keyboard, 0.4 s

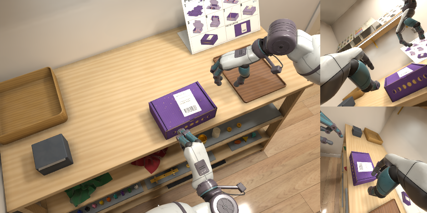R 213 805 619, -2 100 0, -97 -2 24, 42, tips 21 27 153, 30 89 155, 6 89 154. L 40 838 394, -36 58 73, 25 82 -52, 30, tips 21 -23 153, 22 -93 155, 9 -54 93. Base. Camera 1808, -4 84 54, 100 5 0

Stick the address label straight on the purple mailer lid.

esc
